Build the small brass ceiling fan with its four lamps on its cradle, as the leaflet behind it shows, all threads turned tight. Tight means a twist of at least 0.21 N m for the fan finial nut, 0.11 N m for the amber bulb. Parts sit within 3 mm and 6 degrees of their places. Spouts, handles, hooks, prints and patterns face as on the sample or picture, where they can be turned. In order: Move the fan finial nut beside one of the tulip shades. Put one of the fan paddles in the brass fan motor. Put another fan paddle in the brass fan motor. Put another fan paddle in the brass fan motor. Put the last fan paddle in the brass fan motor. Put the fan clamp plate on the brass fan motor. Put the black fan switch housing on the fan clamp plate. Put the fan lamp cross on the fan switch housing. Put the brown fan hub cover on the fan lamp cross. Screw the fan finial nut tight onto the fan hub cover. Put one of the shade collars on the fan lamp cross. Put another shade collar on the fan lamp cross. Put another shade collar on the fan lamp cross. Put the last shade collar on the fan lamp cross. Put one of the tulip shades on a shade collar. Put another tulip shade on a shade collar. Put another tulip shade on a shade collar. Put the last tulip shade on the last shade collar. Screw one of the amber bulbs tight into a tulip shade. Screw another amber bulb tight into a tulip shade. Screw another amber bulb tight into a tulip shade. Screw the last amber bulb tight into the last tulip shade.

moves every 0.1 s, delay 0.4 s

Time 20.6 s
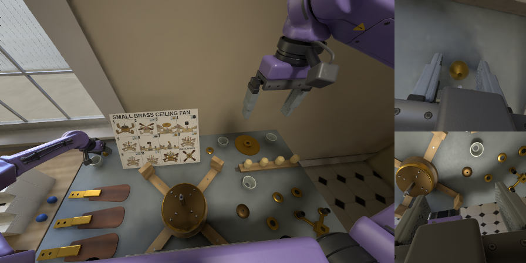C548 R545557316500600500600500510094e612532274 L366666355497595531599500511050e377573265

L495475481491547503500
L493478479490550504500
L493481478491552505500
L492487478491551507500
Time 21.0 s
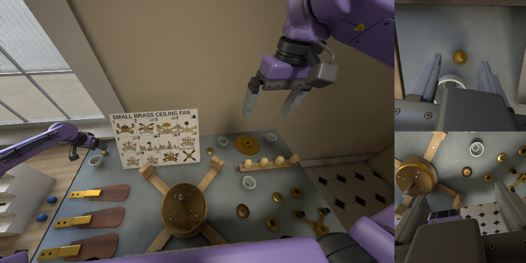C548 R545557316500600500600500510094e612532274 L366652352502596527599501489053e375570260

L491495479493551508500
L491502481494549509500
L491506482496545509500e496506494
L493507486497535507500
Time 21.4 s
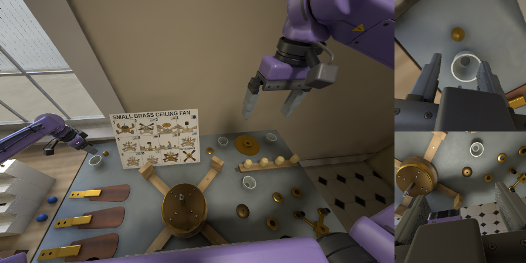C548 R545557316500600500600500510094e612532274 L364644345510599512575501434053e374569258

L495506491498523505500
L498504496499512502500
hold
hold
